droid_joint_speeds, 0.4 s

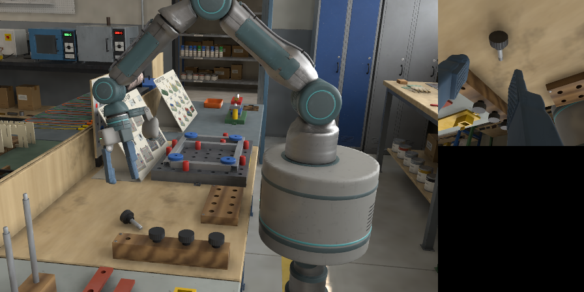R joints -28 43 94 15 58 -133, 474 293 143, -33 8 -94, -47 -88 9, 54. Torso joints 254. Base. Camera -217 1200 598, 40 -86 -31, -90 -43 2

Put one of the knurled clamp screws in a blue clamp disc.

[0.08, 0.43, -0.28, 0.19, 0.17, -0.71, 0.40, 0.000, 0.000, 0.000, 0.000]
